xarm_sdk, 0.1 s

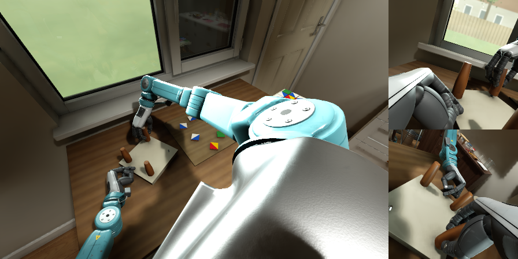R 542 -344 856, 0 0 -100, 3 100 0, 19, tips 15 30 124, 22 63 125, 4 65 125. L 498 -200 809, 12 -88 -46, -99 -6 -15, 0, tips 21 -44 80, 19 -36 119, 6 -43 74. Base. Head -57 47. Camera 103 -67 1383, 37 -58 -73, -84 -54 0
right.set_servo_cartesian([541.5, -344.5, 855.6, -179.9, 0.2, 178.0])
right.set_gripper_position(171)
right.move_thumb(14.5, 29.7, 123.7)
right.move_index(21.9, 63.5, 124.9)
right.move_middle(3.9, 64.7, 124.8)
left.set_servo_cartesian([497.7, -200.1, 808.6, -161.6, -61.1, -103.0])
left.set_gripper_position(0)
left.move_thumb(20.9, -44.2, 80.4)
left.move_index(19.4, -36.4, 118.8)
left.move_middle(6.2, -43.3, 74.2)
base.move(0.0, 0.0, 0.0)
head.move(-57.5, 46.6)

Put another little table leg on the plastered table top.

right.set_servo_cartesian([542.4, -345.0, 849.5, -179.9, 0.1, 178.1])
right.set_gripper_position(42)
right.move_thumb(16.2, 45.7, 118.7)
right.move_index(20.4, 53.8, 121.6)
right.move_middle(4.4, 58.6, 122.7)
left.set_servo_cartesian([497.6, -196.1, 799.1, -161.9, -60.0, -102.5])
left.move_thumb(21.5, -44.7, 80.7)
left.move_index(16.4, -44.5, 122.5)
base.move(-0.1, -0.1, 0.0)
